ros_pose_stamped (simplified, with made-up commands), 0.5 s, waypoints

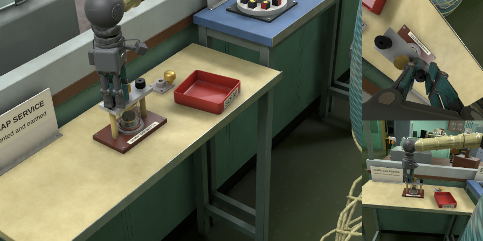R 717 155 135, 0 1 -100, -26 97 1, 24. Base. Camera 11 1174 918, 38 -72 -58, -90 -43 -6
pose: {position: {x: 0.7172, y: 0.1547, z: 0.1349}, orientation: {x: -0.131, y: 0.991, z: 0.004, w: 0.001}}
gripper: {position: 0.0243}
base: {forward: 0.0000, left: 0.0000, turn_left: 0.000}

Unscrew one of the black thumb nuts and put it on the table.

pose: {position: {x: 0.7175, y: 0.1615, z: 0.1340}, orientation: {x: 0.086, y: 0.996, z: 0.004, w: 0.002}}
gripper: {position: 0.0393}
base: {forward: 0.0006, left: 0.0000, turn_left: 0.000}
